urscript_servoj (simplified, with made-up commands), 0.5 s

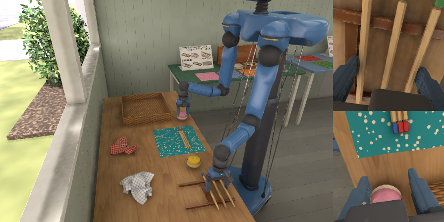R joints -4 -3 113 0 -109 -86, 410 -195 102, 0 0 -100, 100 -1 0, 60. L joints 35 9 84 0 -94 -127, 419 454 26, 0 0 -100, -100 4 0, 91. Torso joints 754. Base. Camera 843 1220 929, -19 -86 -48, -97 22 -2
right: servoj([-0.0661, -0.0520, 1.9646, -0.0041, -1.9105, -1.4992])
right: rq_move(92)
left: servoj([0.6145, 0.1617, 1.4743, 0.0015, -1.6341, -2.2214])
left: rq_move(8)
set_torso([0.754])
set_base([0.000, 0.000, 0.0000])

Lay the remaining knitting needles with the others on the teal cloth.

left: servoj([0.6144, 0.1621, 1.4727, 0.0014, -1.6331, -2.2212])
left: rq_move(24)
set_base([0.000, 0.000, 0.0004])
